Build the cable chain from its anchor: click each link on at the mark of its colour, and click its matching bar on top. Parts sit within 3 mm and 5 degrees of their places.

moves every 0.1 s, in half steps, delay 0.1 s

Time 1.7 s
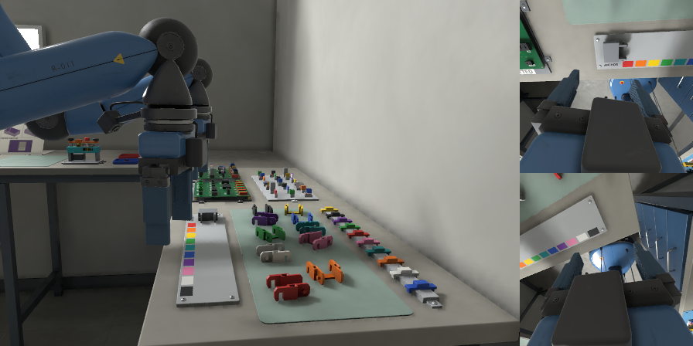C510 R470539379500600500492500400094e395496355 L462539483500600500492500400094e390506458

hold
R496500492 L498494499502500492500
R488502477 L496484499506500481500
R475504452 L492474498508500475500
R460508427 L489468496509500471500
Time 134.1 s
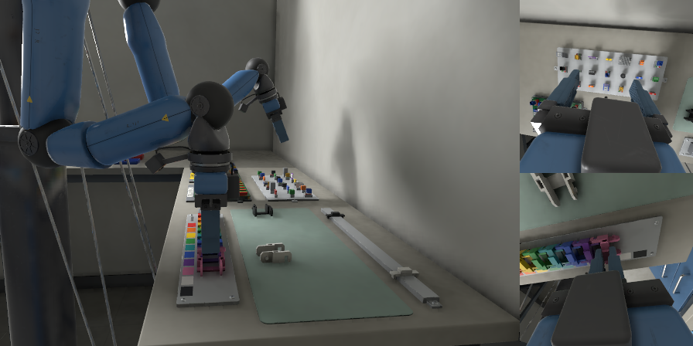C510 R480557407500600500515500401012e405515429 L518524580538591518507516402094e435514541

hold
R498504499
R498510499
R498514499
R500514500
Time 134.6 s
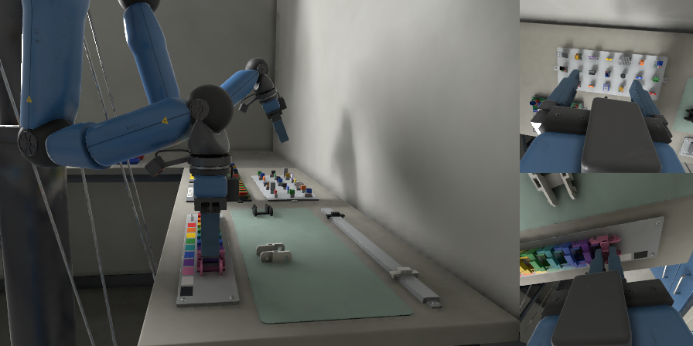C510 R479558406500600500515500401012e404515429 L518524580538591518507516402094e435514541

R500516500
R500520500
R500522500
R500522500
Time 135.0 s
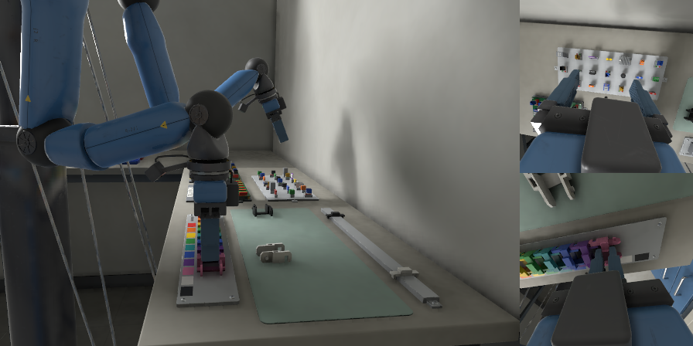C510 R479560406501600499515499401012e404515429 L517523581538591518507516402094e435514541

R500510500
R500498500
R500496500
hold
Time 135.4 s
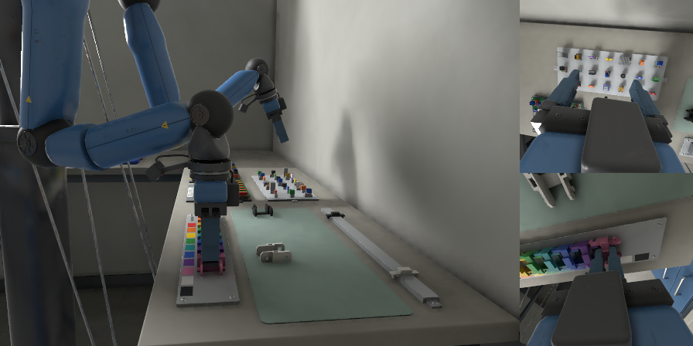C510 R480560406500600500515500401012e404515429 L518524580538591518507516402094e435514541

hold
hold
hold
R500498500500500500510
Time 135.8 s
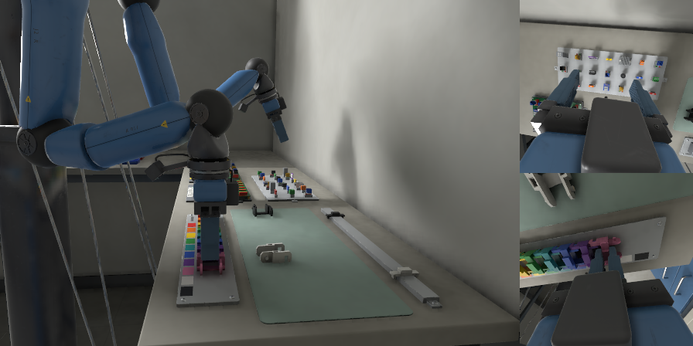C510 R479560406500600499515499401012e404515429 L518523580538591518507516402094e435514541

hold
hold
hold
hold
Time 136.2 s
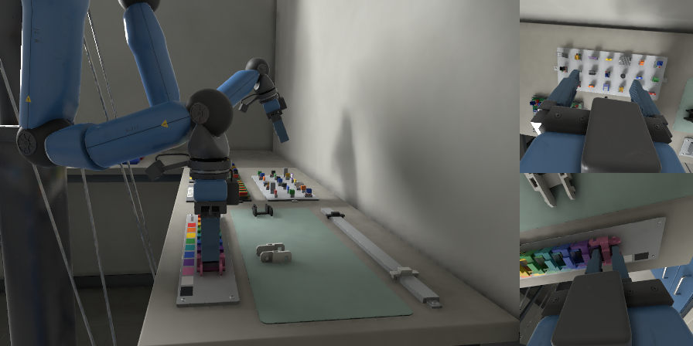C510 R479559406500600499515499401022e404515429 L518524580538591518507516402094e435514541

hold
R502494501
R504484502
R519478511502498501537
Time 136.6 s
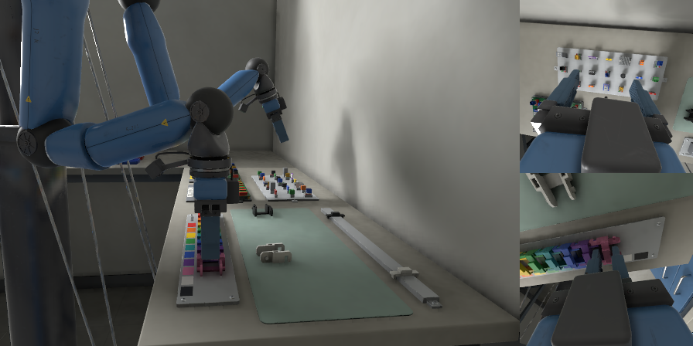C510 R480558407500600499515499401022e404515429 L518524580538591518507516402094e435514541

R543478526502494501500
R565484541500492500500
R579492549500492500500
R581498550500492500500
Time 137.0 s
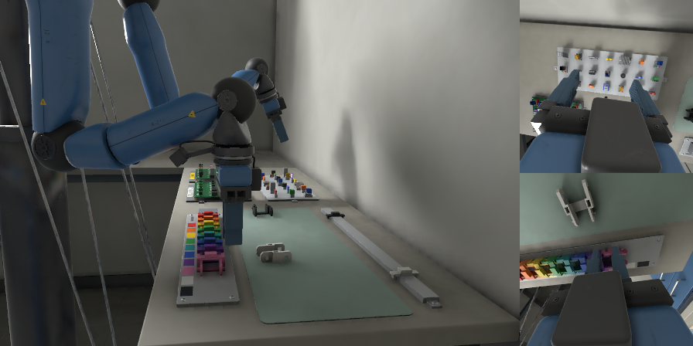C510 R490554413500600500519500402024e412516425 L518523580538591518507516402094e435514541

R571502546500492500500
R558508537500492500500
R540516527
R526518516501498498500
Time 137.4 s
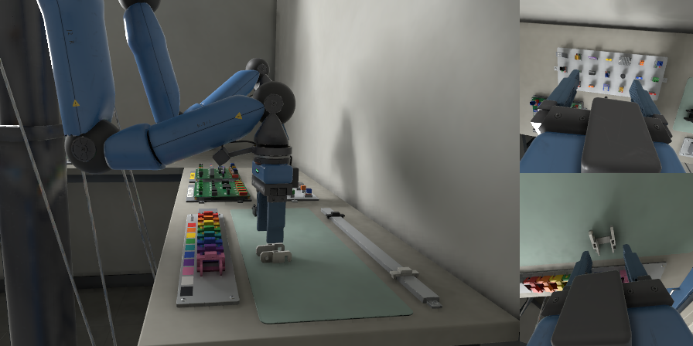C510 R505556422499600499525499403059e427516424 L518524580538591518507516402094e435514541

R513516506
R504512502
hold
hold
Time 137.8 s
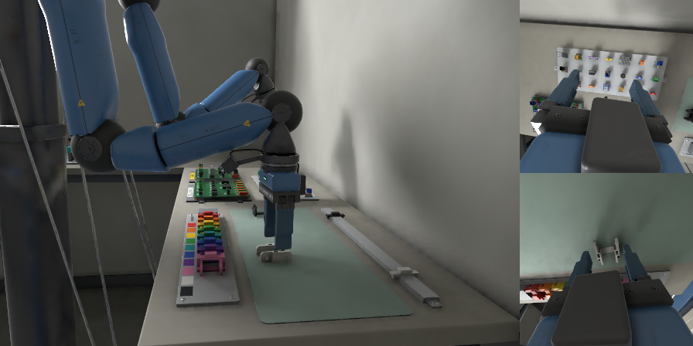C510 R508559424500600499525499403059e429516424 L518524580538591518507516402094e435514541

hold
R500514500
R501530498
R499532497
R501524498502500501460
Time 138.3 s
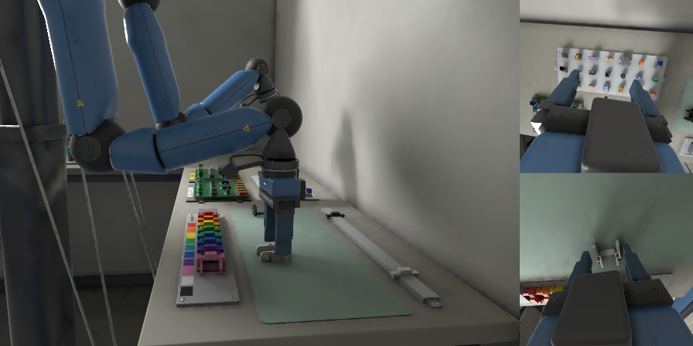C510 R508562424500600499525499403059e429516424 L518524580538591518507516402094e435514541

R500512500502500501460
R500502500500500500460
R500500500498500499460
R500500500500500500490
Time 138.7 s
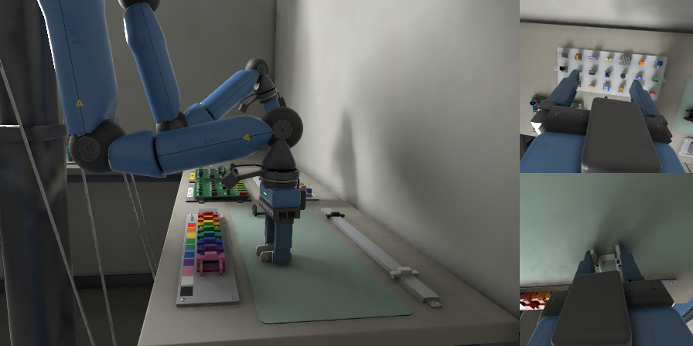C510 R508566424500600500526500403046e429516424 L518524580538591518507516402094e435514541

R500500500500500500490
R500498500500500500490
R500484500
R498468499500496500500
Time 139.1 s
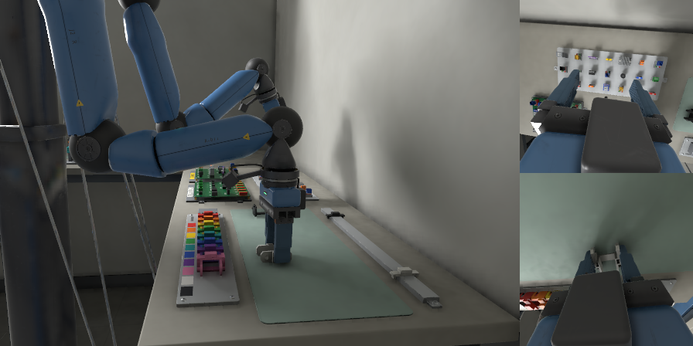C510 R508565424500600500526500403045e429516424 L518524580538591518507516402094e435514541

R492452494500480500500
R482444485500462500500
R472456474500444500500
R463474466500432500500
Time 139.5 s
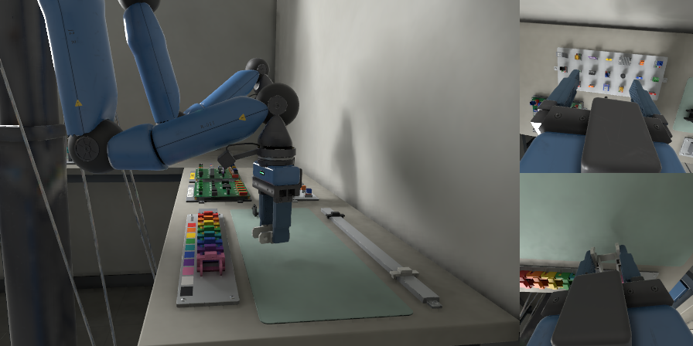C510 R505555421500600500545500411045e428516424 L518524580538591518507516402094e435514541

R458488461500426500500
R456494462499424502500
R456498462497424501500
R457498460498426499500
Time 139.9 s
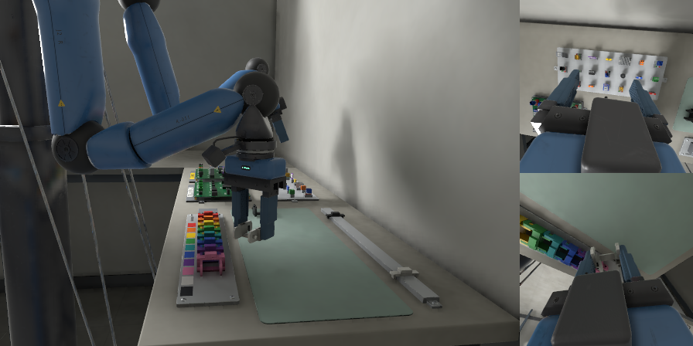C510 R496552413500600500586500449045e421517424 L518523580538591518507516402094e435514541

R460498462500430500500
R463500466500436500500
R464502468498444499500
R465504471497454501500
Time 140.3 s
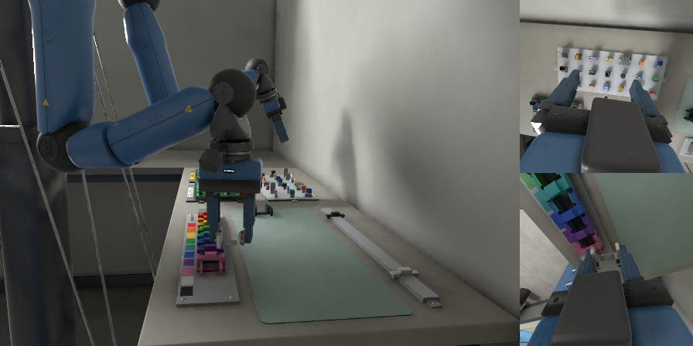C510 R487552405500600501600500498045e414516426 L518524580538591518507516402094e435514541

R470512473499472502500
R475520478
R484522486500498500500
R494516495
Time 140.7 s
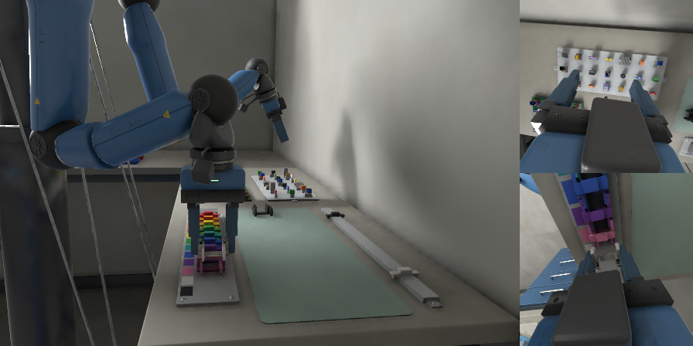C510 R481555400500600500599500515045e410516428 L518524580538591518507516402094e435514541

R500508500
R500502500
hold
hold
R500508500
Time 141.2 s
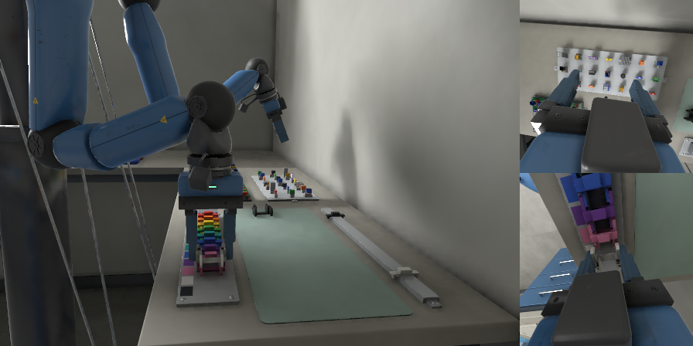C510 R481557399500600500599500515045e408516429 L518524580538591518507516402094e435514541

R502518501500502500500
R502522501
R500524500
R499524502
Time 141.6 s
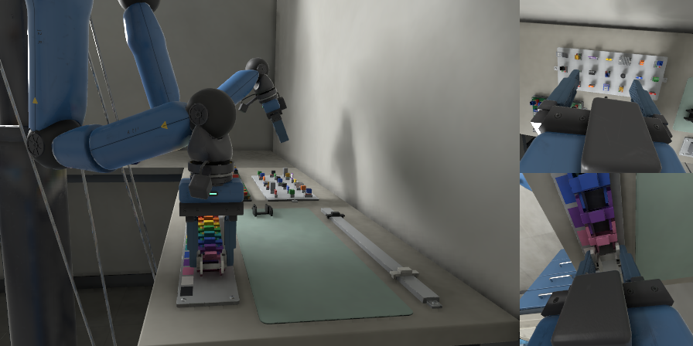C510 R481560399500600500599500514045e408516429 L518524580538591518507516402094e435514541

R499522502
R500524500
R500524500
R500528500
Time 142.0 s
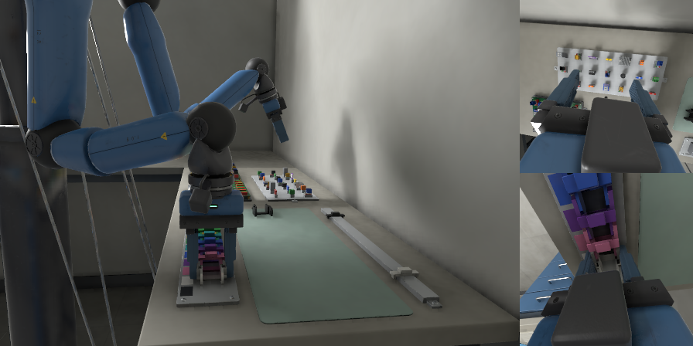C510 R481564400500600500599500515045e408515429 L518523580538591518507516402094e435514541

hold
R498514499
R498500499
R500496500
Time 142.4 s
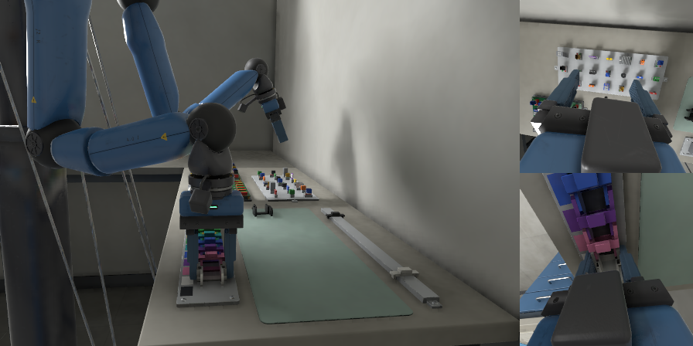C510 R481565400500600500599500515045e407516429 L518524581538591518507516402094e435514541

hold
hold
hold
hold
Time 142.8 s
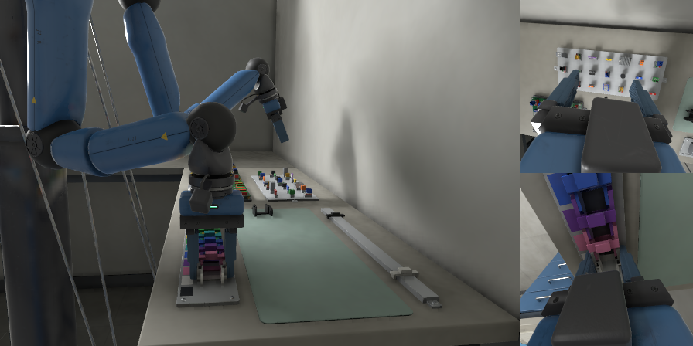C510 R481564400500600500599500515045e407516429 L518523580538591518507516402094e435514541

R500498500500500500510
hold
hold
hold
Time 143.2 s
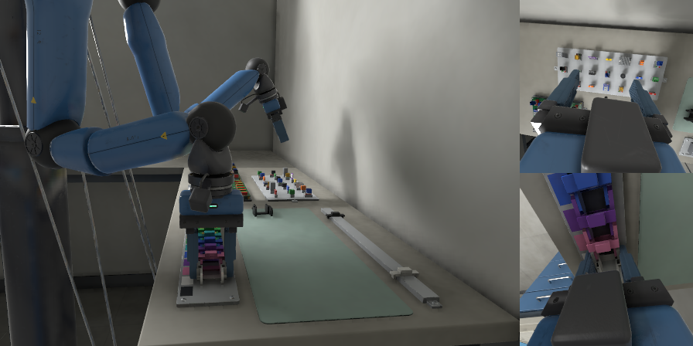C510 R481564400500600499599500515045e407516429 L518523580538591518507516402094e435514541

hold
hold
hold
R500486500
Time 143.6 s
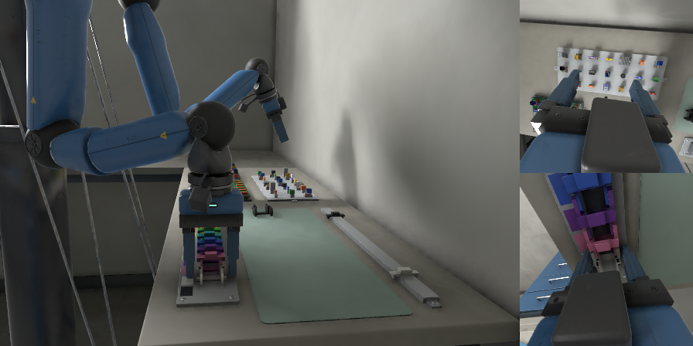C510 R481564399500600499599500515055e407516429 L518523580538591518507516402094e435514541

R502470501500500500471
R528458502500510500500
R557454504502524501500
R589468508502544501500
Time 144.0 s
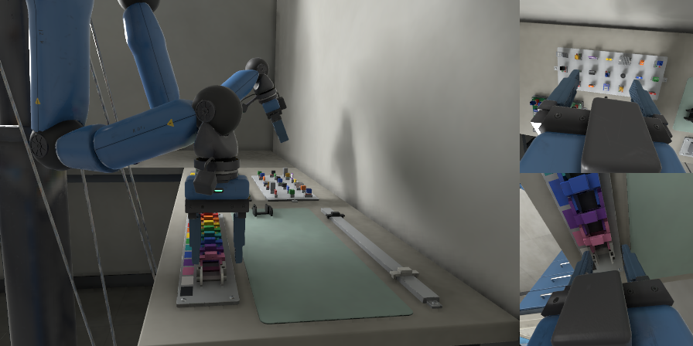C510 R485557400500600500600500509050e410516428 L518523580538591518507516402094e435514541

R610488509500564500500
R619498508500574500500
R621498509501578498500
R619498510501578498500
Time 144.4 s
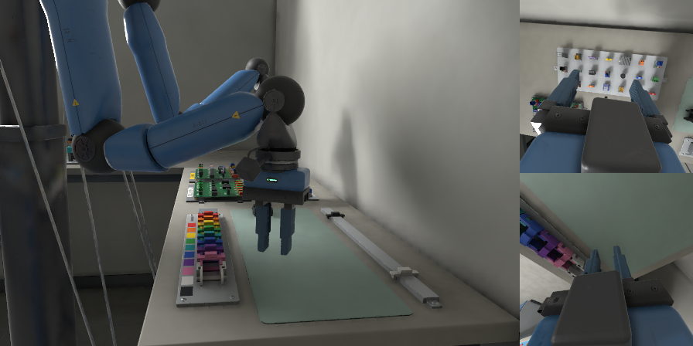C510 R509554401499600500592500461026e431516421 L518524580538591518507516402094e435514541

R616498511501576498500
R619498510501576498500
R619500508500576500500
R610502509500570500500
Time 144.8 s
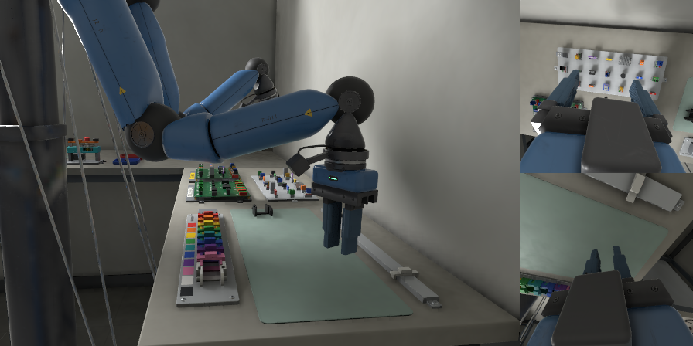C510 R539554404499600500549500413026e461506417 L518523580538591518507516402094e435514541

R598502507499562497500
R577510504499544497500
R557520504501526498500
R532522502501512498500
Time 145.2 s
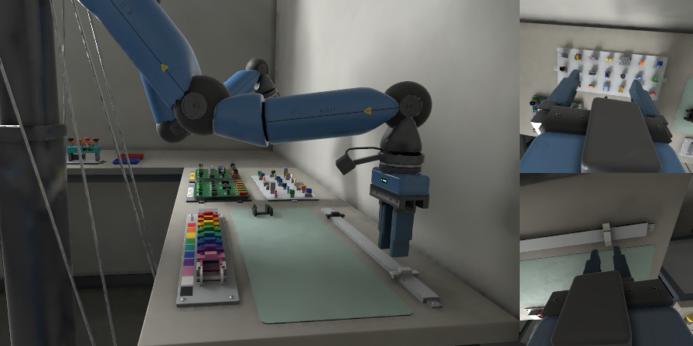C510 R556556405499600500518500402026e475498416 L518524580538591518507516402094e435514541

R513518500
R503512499
hold
hold
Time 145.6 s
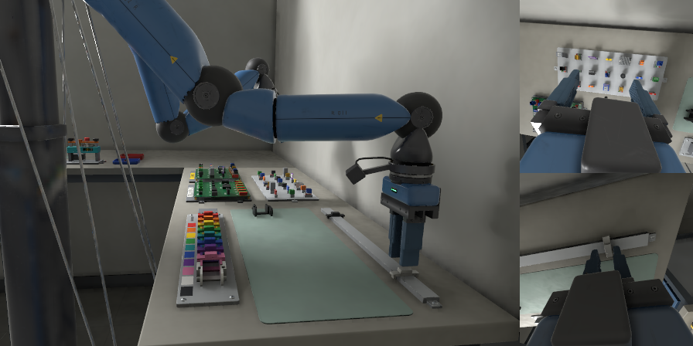C510 R559559405500600500515500401026e480494416 L518524580538591518507516402094e435514541

hold
R502512496
R504522495
R503522497
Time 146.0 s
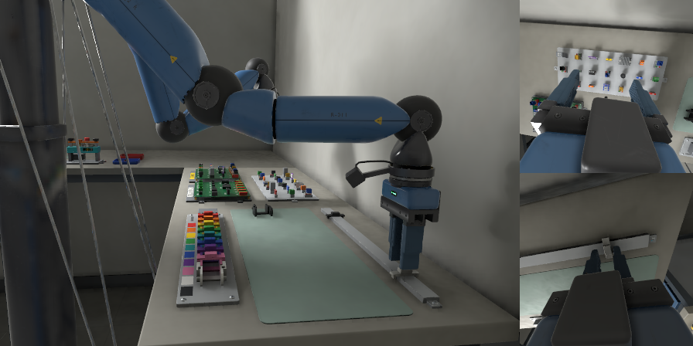C510 R559561405500600500515500401026e480494416 L518524580538591518507516402094e435514541

R501516498500500500473
R500508500
hold
hold
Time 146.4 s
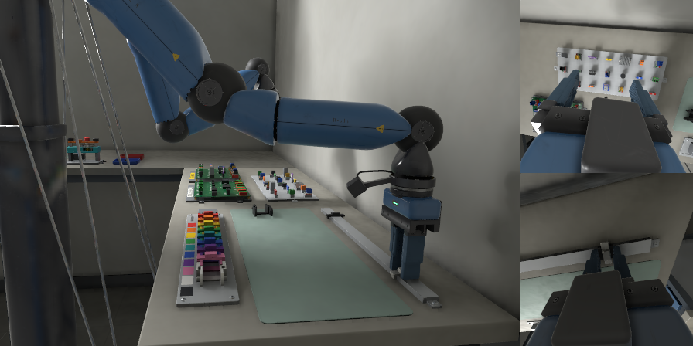C510 R559564405500600500515500401026e481493415 L518524580538591518507516402094e435514541

hold
hold
R500498500
R500486500
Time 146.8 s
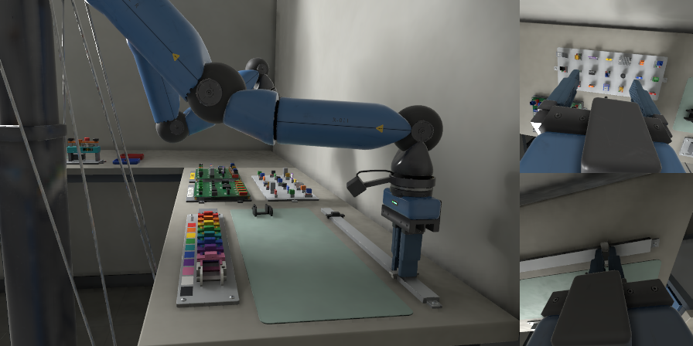C510 R559564405500600500515500401012e481493416 L518524580538591518507516402094e435514541

R496472498
R479454497
R455444497
R422460493
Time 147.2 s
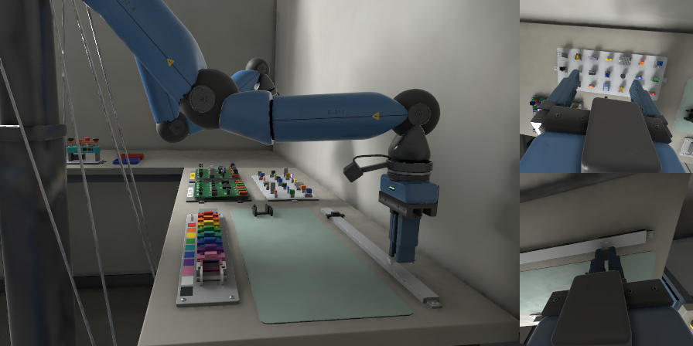C510 R555555404500600500515500401012e475498416 L518524580538591518507516402094e435514541

R395482489
R382494488
R381498487
R380500489
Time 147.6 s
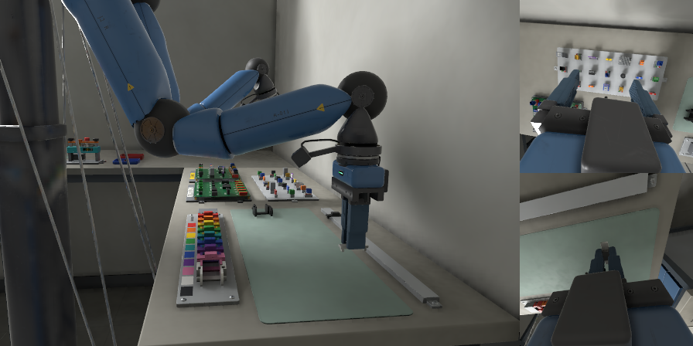C510 R534552402501600500515500401012e459507417 L518524580538591518507516402094e435514541

R381500490
R381500490
R384500489
R393500489
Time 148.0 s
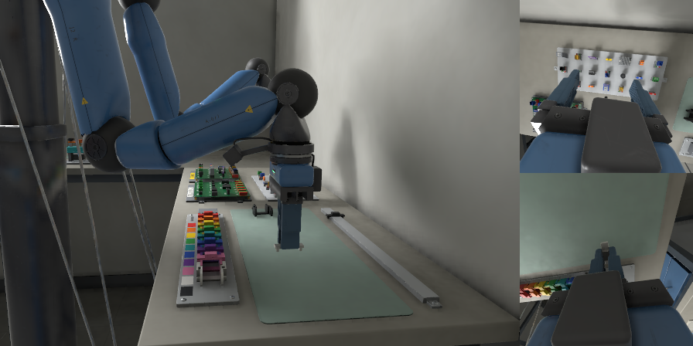C510 R508552400501600500515500401012e436515420 L518524580538591518507516402094e435514541

R401502490
R416504492
R431506493
R450514495
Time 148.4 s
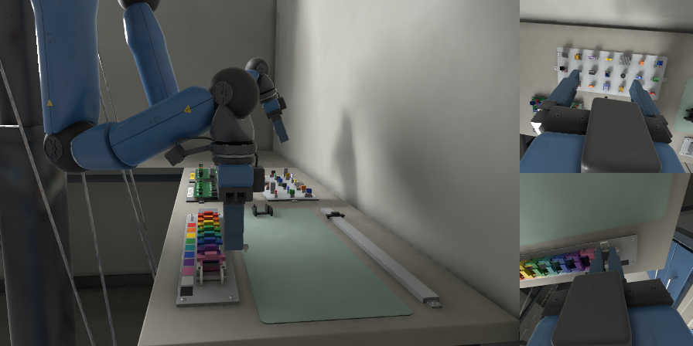C510 R488552398500600500515500401012e418517425 L518523580538591518507516402094e435514541

R464520497
R481520498
R494514499
R498508499
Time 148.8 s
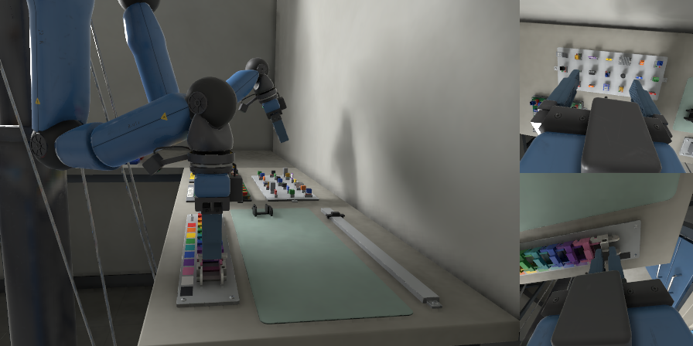C510 R481556398500600500515500401012e410516428 L518524580538591518507516402094e435514541

hold
hold
hold
R500504500
R499508502
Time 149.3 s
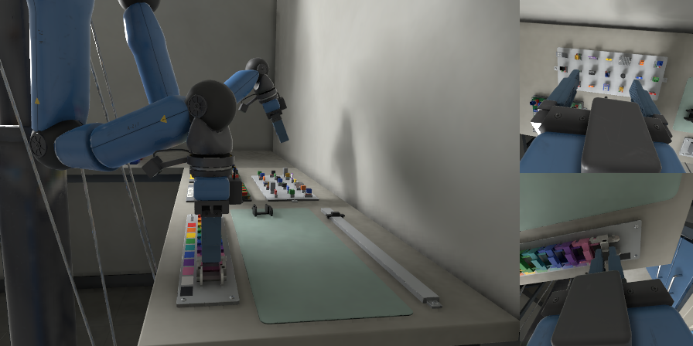C510 R481557397500600500515500401012e410516429 L518524580538591518507516402094e435514541

R499512502
R500514500
R500518500
R500520500
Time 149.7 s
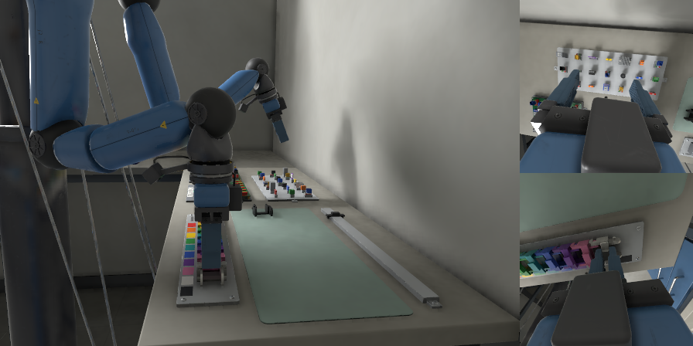C510 R481559398500600500515500401012e409516429 L518523580538591518507516402094e435514541

R500524500500498500500
hold
R500510500
R500498500
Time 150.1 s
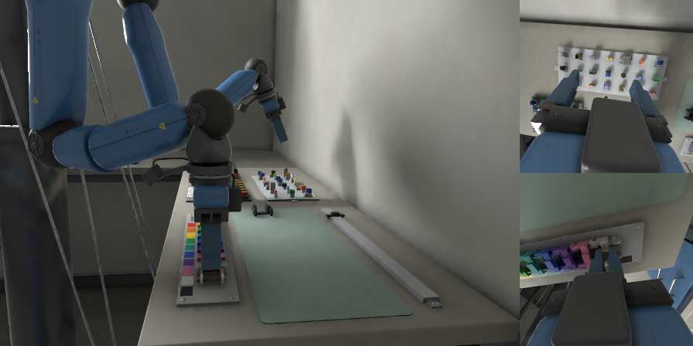C510 R481560398501600499515499401012e409516429 L517524581538591518507516402094e435514541

R500496500
hold
hold
hold
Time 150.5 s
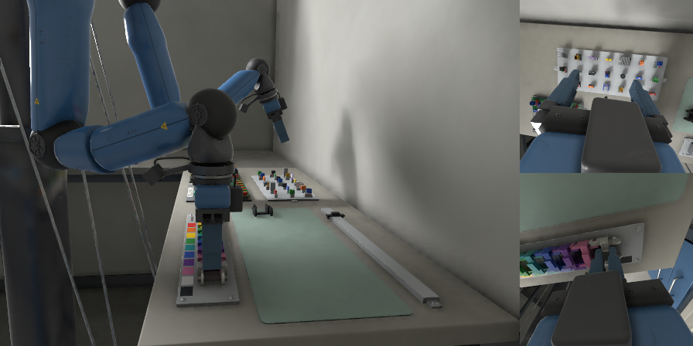C510 R481559398500600500515500401012e409516429 L518524580538591518507516402094e435514541

R500498500500500500510
hold
hold
hold
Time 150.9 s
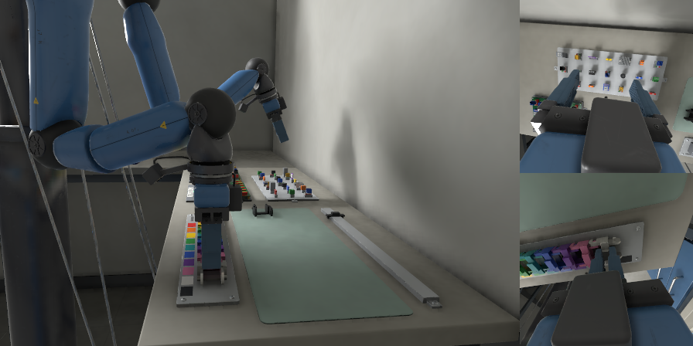C510 R481559398500600500515500401013e409516429 L518523580538591518507516402094e435514541

hold
R500490504
R500478509500502500537
R507476534500512500500
